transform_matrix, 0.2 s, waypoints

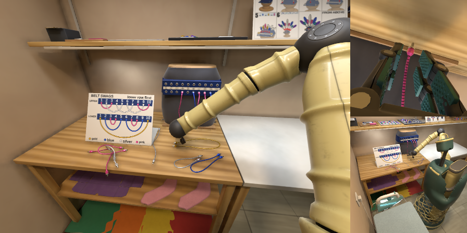R 776 -153 859, 81 -23 -54, 27 96 -1, 30. Head -9 28. Camera 141 -15 1290, 87 -14 -47, -16 -99 0
matrix: -0.523 0.267 0.809 0.776 0.141 0.964 -0.227 -0.153 -0.841 -0.005 -0.542 0.859; gripper: 0.030
head: -0.157 0.489

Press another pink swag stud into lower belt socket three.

matrix: -0.519 0.269 0.811 0.779 0.144 0.963 -0.227 -0.154 -0.842 -0.001 -0.539 0.858
